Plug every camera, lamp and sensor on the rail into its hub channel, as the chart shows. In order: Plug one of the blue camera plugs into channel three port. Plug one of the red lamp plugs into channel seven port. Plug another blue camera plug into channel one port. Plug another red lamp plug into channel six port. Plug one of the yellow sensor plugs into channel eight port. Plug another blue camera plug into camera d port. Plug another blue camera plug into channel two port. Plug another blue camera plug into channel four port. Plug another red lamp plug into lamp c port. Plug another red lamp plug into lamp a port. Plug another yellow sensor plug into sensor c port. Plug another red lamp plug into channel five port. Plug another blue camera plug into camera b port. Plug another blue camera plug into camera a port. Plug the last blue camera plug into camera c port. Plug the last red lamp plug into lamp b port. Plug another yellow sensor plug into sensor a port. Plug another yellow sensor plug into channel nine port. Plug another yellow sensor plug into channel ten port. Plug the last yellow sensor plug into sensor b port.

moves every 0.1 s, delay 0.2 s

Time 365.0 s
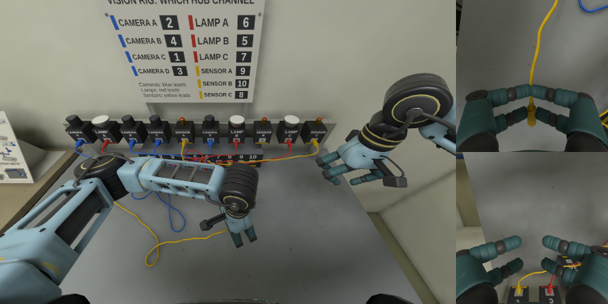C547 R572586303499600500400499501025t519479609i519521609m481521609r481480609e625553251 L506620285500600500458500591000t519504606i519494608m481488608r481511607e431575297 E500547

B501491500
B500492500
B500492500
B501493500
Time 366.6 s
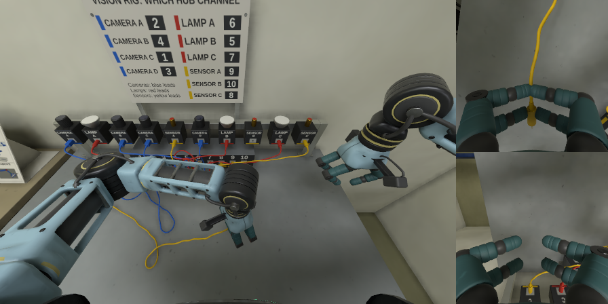C547 R572586303499600500400499501025t519479609i519521609m481521609r481480609e625553251 L506620285500600500458500591000t519504606i519494608m481488608r481511607e431575298 E500547

B500491500
B501491500
B501490500
B501490500
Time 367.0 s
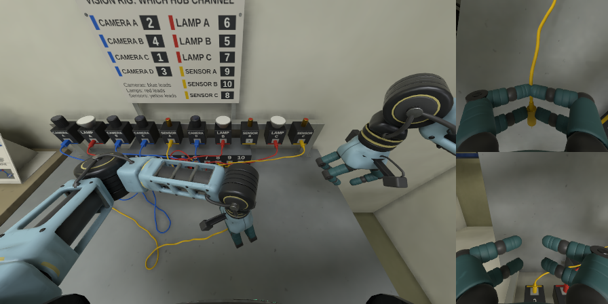C547 R572586303499600500400499501025t519479609i519521609m481521609r481480609e625553251 L506620285500600500458500591000t519504606i519494608m481488608r481511607e431575298 E500547

B501490500
B501490500
B501490501
B500490501
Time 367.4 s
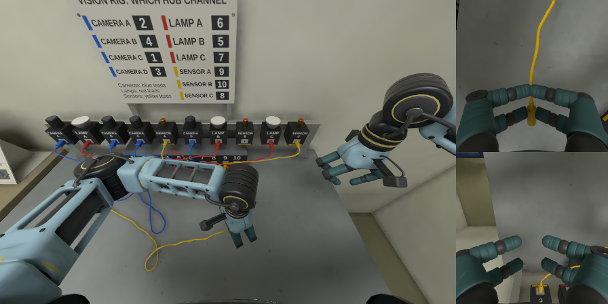C547 R572586303499600500400499501025t519479609i519521609m481521609r481480609e625553251 L506620285500600500458500591000t519504606i519494608m481488608r481511607e431575297 E500547

B500491500
B501492500
B501493500
B500494500
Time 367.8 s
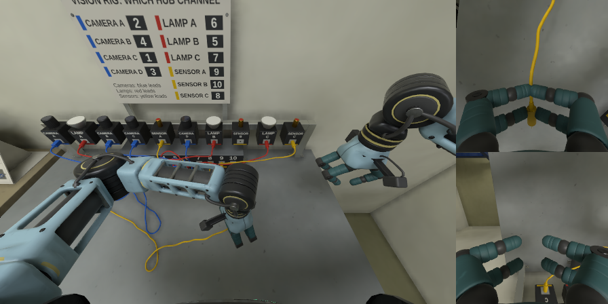C547 R572586303499600500400499501025t519479609i519521609m481521609r481480609e625553251 L506620285500600500458500591000t519504606i519494608m481488608r481511607e431575298 E500547

B500495500
B501496500
B501497500
hold
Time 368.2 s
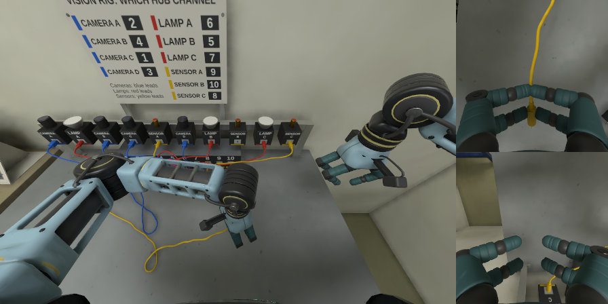C547 R572586303499600500400499501025t519479609i519521609m481521609r481480609e625553251 L506620285500600500458500591000t519504606i519494608m481488608r481511607e431575298 E500547

hold
B500498500
B500496500
B500494500
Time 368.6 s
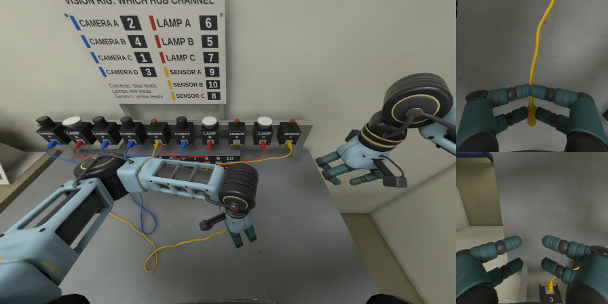C547 R572586303499600500400499501025t519479609i519521609m481521609r481480609e625553251 L506620285500600500458500591000t519504606i519494608m481488608r481511607e431575297 E500547

B500492500
B501491500
B501491500
B501490500
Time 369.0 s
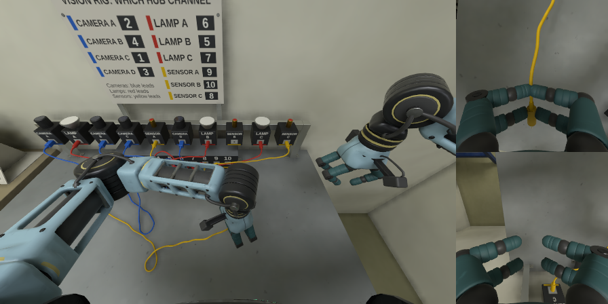C547 R572586303499600500400499501025t519479609i519521609m481521609r481480609e625553251 L506620285500600500458500591000t519504606i519494608m481488608r481511607e431575298 E500547

B501490500
B501491500
B500493500
B500494500
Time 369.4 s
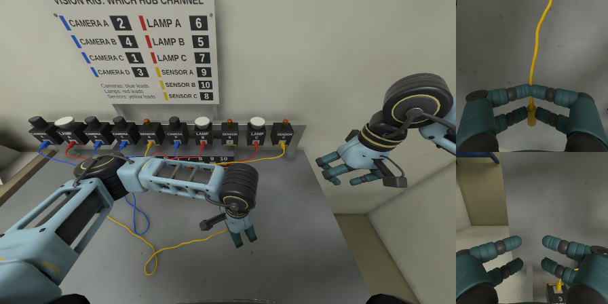C547 R572586303499600500400499501025t519479609i519521609m481521609r481480609e625553251 L506620285500600500458500591000t519504606i519494608m481488608r481511607e431575297 E500547

B500495500
hold
hold
hold
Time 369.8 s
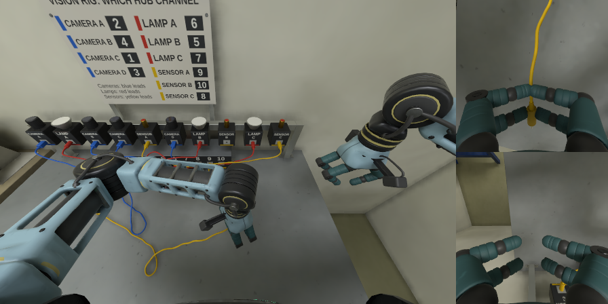C547 R572586303499600500400499501025t519479609i519521609m481521609r481480609e624553251 L506620285500600500458500591000t519504606i519494608m481488608r481511607e431575297 E500547

L495503505500493500500
L493506512500485500500
L489511521500474500500
L485514529500466500500
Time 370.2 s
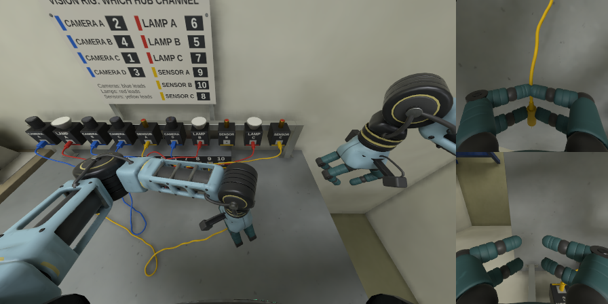C547 R572586303499600500400499501025t519479609i519521609m481521609r481480609e625553251 L505621287500600500451500587000t519504606i519494608m481488608r481511607e430576297 E500547

L482517532500461500500
L481517534501459500500
L481518537501459500500
L482519542501460500500
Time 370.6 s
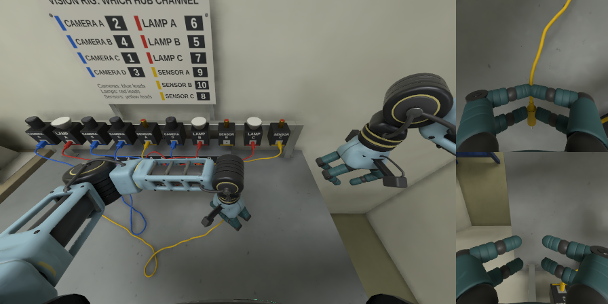C547 R572586303499600500400499501025t519479609i519521609m481521609r481480609e625553251 L499626298500600499418501557000t519504606i519494608m481488608r481511607e423578295 E500547

L484520549502465500500
L485520552503471500500
L489516546504480500500
L492511535503487500500
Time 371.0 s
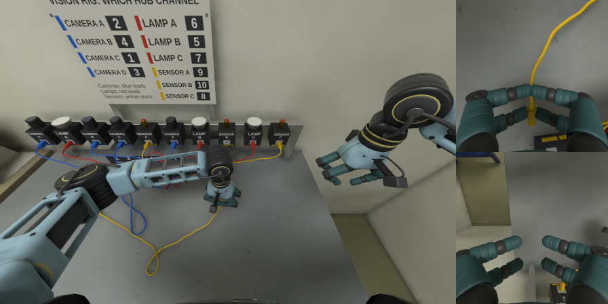C547 R572586303499600500400499501025t519479609i519521609m481521609r481480609e625553251 L494634315500600500401500516000t519504606i519494608m481488608r481511607e420581293 E500547

L496506521
L498502513502498499500
L499501512
L500501515
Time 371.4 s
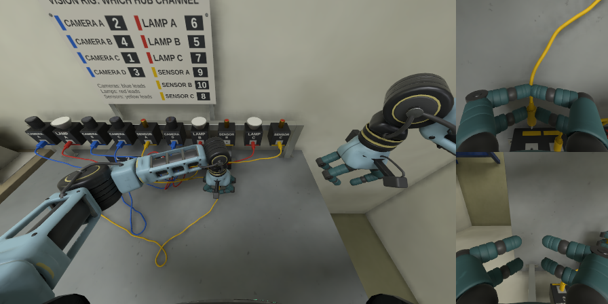C547 R572586302499600500400499501025t519479609i519521609m481521609r481480609e625553251 L492637325500600502400500504000t519504606i519494608m481488608r481511607e422581293 E500547

L500502519
L500502522
L499501522
L499501519
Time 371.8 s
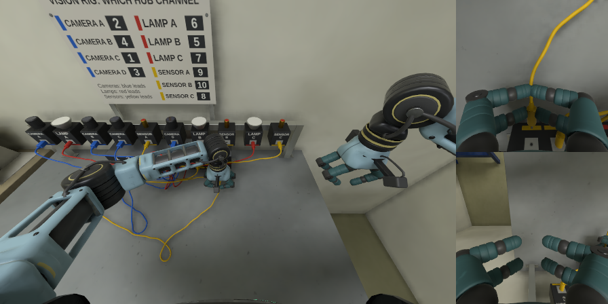C547 R572586303499600500400499501025t519479609i519521609m481521609r481480609e625553251 L492638332500600503400500504000t519504606i519494608m481488608r481511607e424580294 E500547

L499501513
L499500508
hold
hold
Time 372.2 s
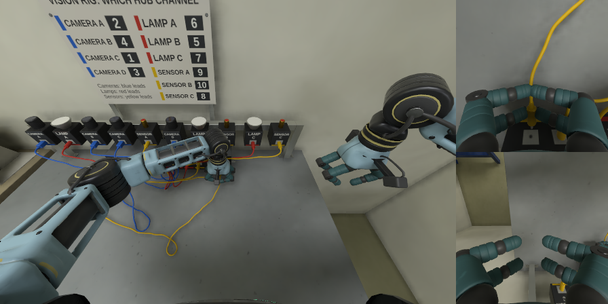C547 R572586302499600500400499501025t519479609i519521609m481521609r481480609e625553251 L492638337500600503400500504000t519504606i519494608m481488608r481511607e427580295 E500547

L499500500
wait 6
L498500499
hold
hold
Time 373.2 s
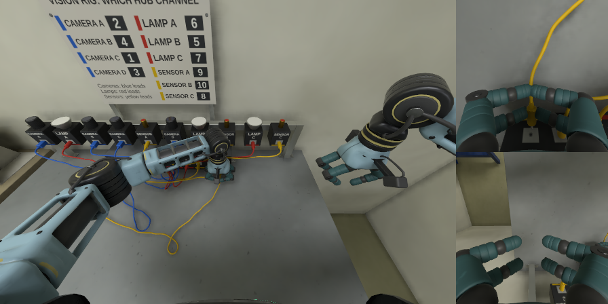C547 R572586303499600500400499501025t519479609i519521609m481521609r481480609e625553251 L492638338501600504400500504000t519504606i519494608m481488608r481511607e427580295 E500547

hold
L500499503
L501499507
L501499509
L500499508
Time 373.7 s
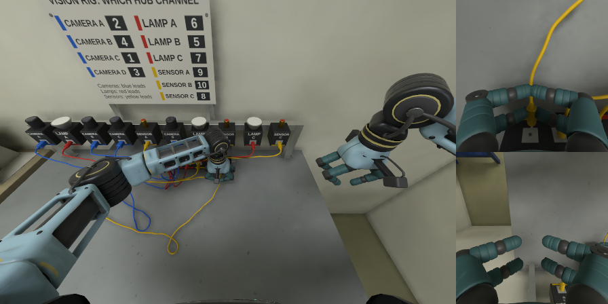C547 R572586303499600500400499501025t519479609i519521609m481521609r481480609e625553251 L492638339500600504400500504000t519504606i519494608m481488608r481511607e428579295 E500547

L500499507
L499499507
L499499505
hold
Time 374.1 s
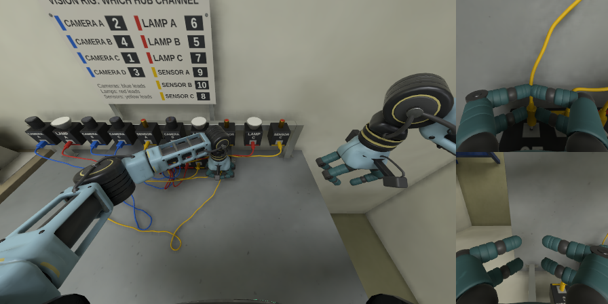C547 R572586303499600500400499501025t519479609i519521609m481521609r481480609e625553251 L493638342500600503400500504000t519504606i519494608m481488608r481511607e430579296 E500547

L499499501500499500500
hold
hold
L498499503
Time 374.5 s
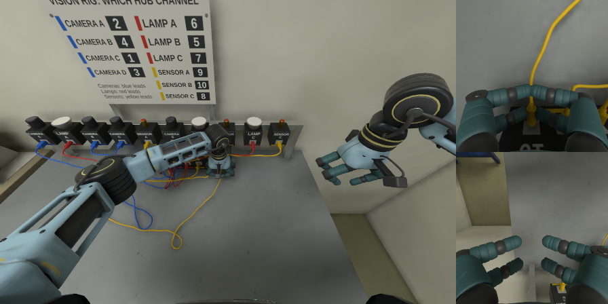C547 R572586303499600500400499501025t519479609i519521609m481521609r481480609e625553251 L493638343500600504400500504000t519504606i519494608m481488608r481511607e430579296 E500547

L498499506
L499499510
L499499511
L498499510
L498500508r500484487
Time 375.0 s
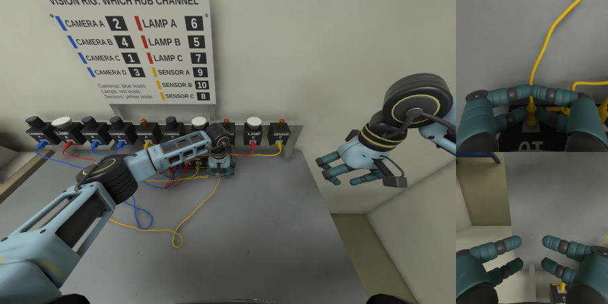C547 R572586303499600500400499501025t519479609i519521609m481521609r481480609e625553252 L493638345500600503400500504000t519504606i519494608m481488608r481511607e432578297 E500547

hold
hold
hold
L498500501
